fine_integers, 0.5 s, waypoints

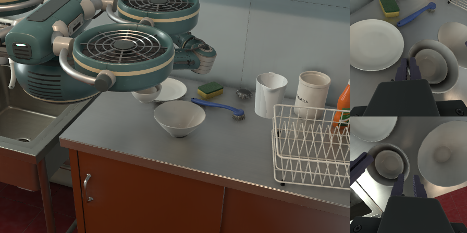R 313 -195 187, 5 7 -100, -64 -76 -8, 18. L 401 -117 129, 18 -71 -68, -83 -48 28, 5. Camera -1194 -598 1031, 82 18 -54, 23 -97 3
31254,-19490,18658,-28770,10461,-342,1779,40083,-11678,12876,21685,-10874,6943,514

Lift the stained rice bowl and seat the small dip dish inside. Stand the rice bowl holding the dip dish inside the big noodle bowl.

31164,-19843,19171,-28786,10465,-298,2200,40079,-11685,13182,21654,-10830,6917,5
